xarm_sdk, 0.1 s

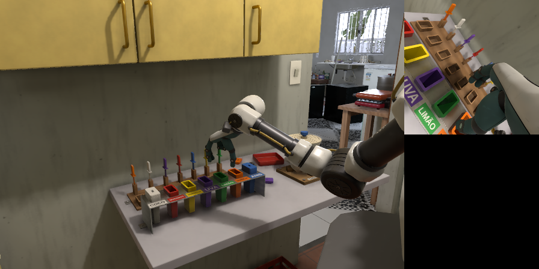R 550 -449 144, 3 -11 -99, 99 -12 4, 72, tips 15 3 124, 23 90 126, 6 90 125, -10 40 66, -21 39 60. Base. Camera 113 382 517, 50 -82 -28, -86 -51 -3
arm.set_servo_cartesian([550.0, -448.7, 144.4, 177.8, 6.4, 83.1])
arm.set_gripper_position(640)
arm.move_thumb(14.5, 2.8, 124.0)
arm.move_index(23.4, 90.0, 125.6)
arm.move_middle(6.3, 90.1, 125.0)
arm.move_ring(-9.9, 40.2, 65.9)
arm.move_little(-21.3, 39.0, 59.6)
base.move(0.0, 0.0, 0.0)

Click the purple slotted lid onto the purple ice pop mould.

arm.set_servo_cartesian([523.9, -502.5, 147.3, 177.7, 7.9, 89.6])
arm.set_gripper_position(644)
arm.move_thumb(14.6, 2.9, 124.0)
arm.move_index(23.4, 90.2, 125.6)
arm.move_middle(6.3, 90.3, 125.0)
arm.move_ring(-9.9, 40.3, 65.2)
arm.move_little(-20.9, 38.8, 59.7)
base.move(0.3, 0.0, 0.0)
